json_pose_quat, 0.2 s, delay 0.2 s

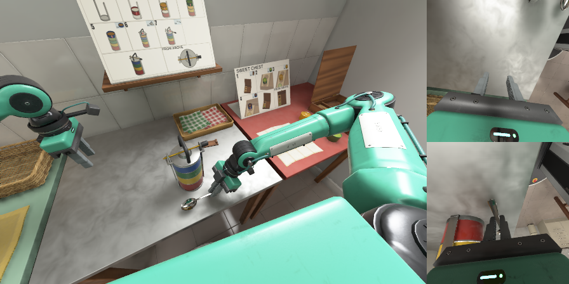R 360 -94 36, -9 56 -82, -99 -16 0, 9. L 505 268 216, -1 -1 -100, -99 -12 1, 41. Base. Camera 132 -23 575, 65 -21 -73, -30 -95 0
{"right": {"position": [0.360, -0.094, 0.036], "rotation": [0.193, -0.726, 0.619, 0.228], "gripper": 0.009}, "left": {"position": [0.505, 0.268, 0.216], "rotation": [0.005, 0.749, -0.663, -0.002], "gripper": 0.041}, "base": [0.000, 0.000, 0.000]}

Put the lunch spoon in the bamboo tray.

{"right": {"position": [0.372, -0.170, 0.079], "rotation": [0.194, -0.726, 0.619, 0.229], "gripper": 0.008}, "left": {"position": [0.504, 0.268, 0.217]}}
